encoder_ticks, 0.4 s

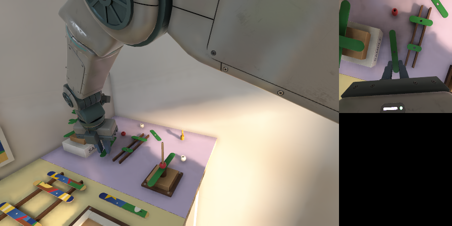R joints -37 65 -23 67 10 41 53, 706 239 42, 25 -14 -96, -53 -85 -1, 17. Torso joints 559. Camera 167 274 392, 81 -42 -40, -46 -89 1
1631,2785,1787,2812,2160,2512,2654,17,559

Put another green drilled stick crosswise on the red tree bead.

1749,2551,1930,3138,2078,2323,2282,0,559
